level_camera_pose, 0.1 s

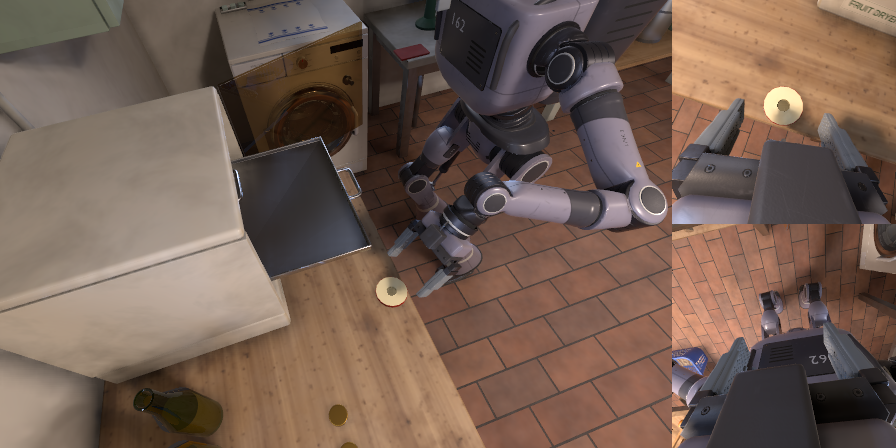R 180 293 804, 0 100 0, -31 0 95, 94. L 106 606 318, -60 74 -30, -45 0 89, 94. Camera 681, -6 81 59, 100 7 0
R545573451500600500469500595094 L526652330440574470455500589094

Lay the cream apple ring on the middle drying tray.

L525653329
